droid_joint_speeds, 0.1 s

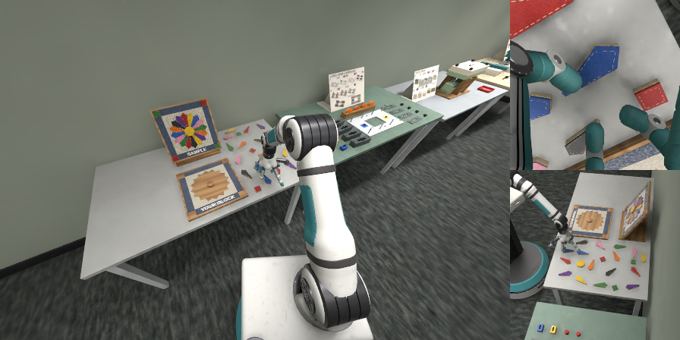R joints -8 44 90 0 45 -104, 647 79 67, 0 0 -100, -36 93 0, 45, tips 0 -31 132, 111 -36 131, 18 25 132, -18 25 132, -111 -36 131. Torso joints 681. Base. Camera 21 183 825, 66 -4 -75, -5 -100 0

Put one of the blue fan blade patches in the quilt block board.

[0.00, -0.05, 0.01, 0.00, 0.04, 0.00, 0.71, 0.000, 0.000, 0.000, 0.000, 0.000, 0.000, 0.000, 0.000, 0.000, 0.000, 0.000, 0.000, 0.000, 0.000, 0.000, -0.092, 0.000, 0.000, 0.00]
